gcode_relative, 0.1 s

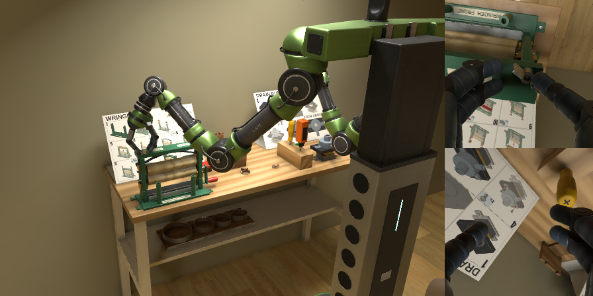R 604 -197 283, 37 2 -93, -74 61 -29, 60, tips 0 -39 145, 12 38 146, -12 38 147. L 481 608 236, 0 -5 -100, -3 100 -5, 28, tips 0 22 145, 12 -23 147, -12 -23 147. Base. Camera -865 990 840, 81 -43 -40, -46 -89 1

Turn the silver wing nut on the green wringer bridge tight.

T1 G91 G1 X0.0 Y0.0 Z0.0 A0.0 B0.0 C0.0 S60.7
T2 G91 G1 X0.0 Y0.0 Z0.0 A0.0 B0.0 C0.0 S32.4
M100 (base) 0.1 0.3 0.0
